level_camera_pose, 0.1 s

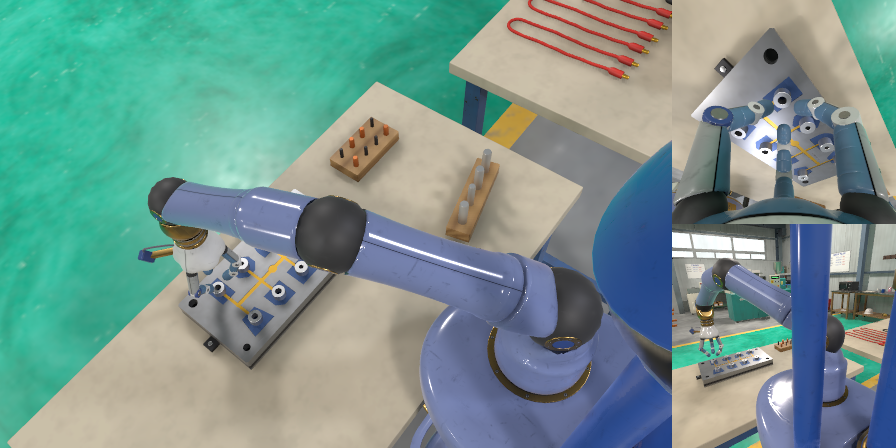R -337 1027 557, -1 100 -1, 34 1 94, 28, tips 0 -22 145, 19 11 145, -20 11 145. Base. Camera 1965, -9 84 54, 99 10 0
R416757389499600499534501594028t500500500i500500500m500500500 B500500500

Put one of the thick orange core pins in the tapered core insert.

R423755397500600499536501593034t500498502i503501501m498501501
